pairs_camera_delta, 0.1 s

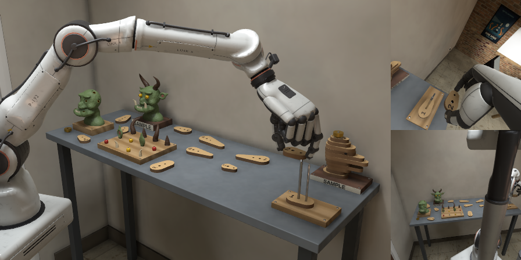R 264 48 1140, 9 89 44, 75 22 -62, 40, tips 21 23 176, 22 106 178, 9 64 92, -14 59 82, -31 59 74. Base. Camera 1513, -1 -94 -35

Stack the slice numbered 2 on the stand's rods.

position x=+17 y=-5 z=+21 rotation rx=+0.0 ry=-0.1 rz=+0.0 grip=-15 thumb thumb_x=+1 thumb_y=+7 thumb_z=-1 index index_x=+1 index_y=-6 index_z=-1 middle middle_x=+0 middle_y=+0 middle_z=+0 ring ring_x=+0 ring_y=+0 ring_z=+0 little little_x=+1 little_y=+0 little_z=+0 | base forward=+0 left=+0 turn_left=+0.0
